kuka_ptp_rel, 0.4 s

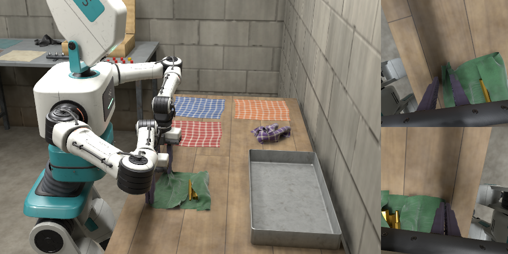R joints 81 43 -93 137 79 -89 10, 284 -139 26, 0 0 -100, -100 10 0, 3. L joints 91 25 -99 122 85 -82 -4, 320 55 31, 0 0 -100, 98 -21 0, 31. Torso joints 329. Base. Camera 432 -1441 876, -1 91 -41, 100 1 0

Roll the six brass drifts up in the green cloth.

R: GRIP(6.1)
L: PTP_REL {A1 -1.73, A2 -0.17, A3 -1.52, A4 -0.38, A5 -2.50, A6 1.09, A7 0.20}
